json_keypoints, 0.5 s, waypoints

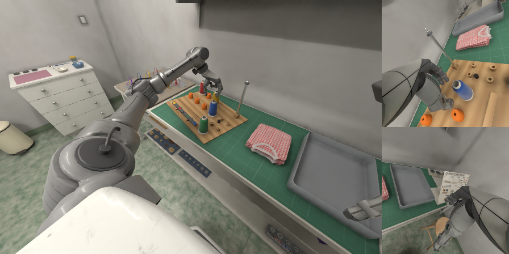R 349 -161 323, 0 0 -100, 54 -84 0, 104, tips 9 -10 133, 25 112 135, 7 113 135, -11 113 131. L 745 391 148, 0 0 -100, -58 81 0, 47, tips 14 -20 134, 26 -82 136, 7 -82 135, -11 -43 72. Base. Camera 119 53 551, 56 45 -70, 62 -78 0
{"right": {"points": [348.5, -160.9, 442.9, 315.6, -108.9, 322.8, 382.3, -213.0, 323.0], "thumb": [8.8, -10.0, 133.1], "index": [24.9, 112.3, 134.9], "middle": [6.5, 112.7, 135.3], "ring": [-11.4, 113.1, 131.3]}, "left": {"points": [745.5, 391.0, 267.9, 725.9, 417.6, 147.8, 764.8, 363.6, 147.9], "thumb": [13.5, -19.6, 133.7], "index": [25.6, -82.2, 135.6], "middle": [7.1, -82.4, 135.4], "ring": [-10.8, -43.4, 71.5]}, "base": [0.0, 0.0, 0.000]}

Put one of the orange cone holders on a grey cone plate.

{"right": {"points": [348.8, -161.1, 442.8, 315.8, -109.1, 322.7, 382.5, -213.2, 322.9], "thumb": [8.8, -9.9, 133.1], "index": [24.9, 112.2, 134.9], "middle": [6.5, 112.7, 135.4], "ring": [-11.4, 113.0, 131.4]}, "left": {"points": [760.2, 443.8, 191.8, 741.6, 471.2, 71.8, 778.4, 415.6, 71.9], "thumb": [13.4, -19.9, 133.7], "index": [25.6, -82.1, 135.1], "middle": [7.3, -82.2, 135.4], "ring": [-10.8, -43.4, 71.6]}}
